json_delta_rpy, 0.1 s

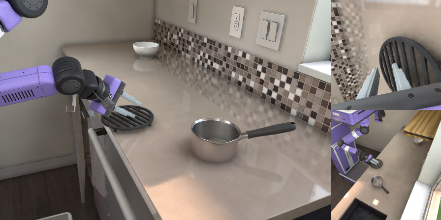R 595 -194 48, 74 30 -60, -56 -22 -80, 32. Camera 342 -1012 452, 37 82 -43, 92 -39 4

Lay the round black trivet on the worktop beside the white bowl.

{"arm": {"grip": 0.31}}
